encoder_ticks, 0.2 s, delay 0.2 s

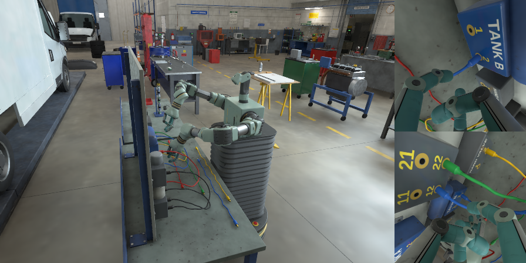R joints 113 16 -94 95 -124 92 58, 580 12 339, 50 13 -86, -86 11 -49, 31, tips 0 28 102, 18 10 147, -19 10 146. L joints 102 37 -109 110 -132 65 70, 583 120 180, 50 -22 -84, 87 14 48, 31, tips 0 -28 102, 18 -10 147, -18 -11 147. Torso joints 308. Base. Camera 800 1439 973, -27 -87 -42, -96 29 1
3331,2225,979,3125,634,3099,2711,31,0,28,102,18,10,147,-19,10,146,3206,2474,810,3304,548,2791,2841,31,0,-28,102,18,-10,147,-18,-11,147,308,0,0,2048

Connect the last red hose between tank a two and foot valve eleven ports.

3333,2247,970,3165,621,3118,2757,35,0,-20,133,28,16,133,-28,16,133,3221,2481,813,3325,546,2811,2854,34,0,20,132,27,-16,133,-27,-16,133,308,0,0,2048
